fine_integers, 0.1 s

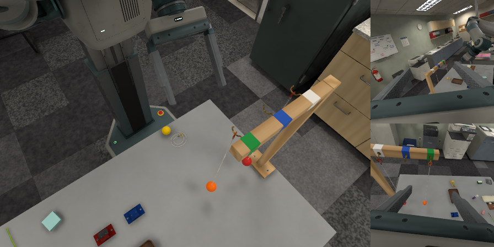R 530 -15 1322, 74 -18 -64, -22 -97 2, 117. L 422 440 1534, 61 -79 -7, -79 -60 -13, 128. Camera 763 -239 1729, -39 31 -87, 62 78 0
52971,-1484,132219,27337,-2921,12674,11702,42232,43970,153434,17221,-9809,17108,12800

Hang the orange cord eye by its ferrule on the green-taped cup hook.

51388,-1441,132480,27714,-2957,11965,12800,42289,43935,153440,17226,-9825,17115,12800
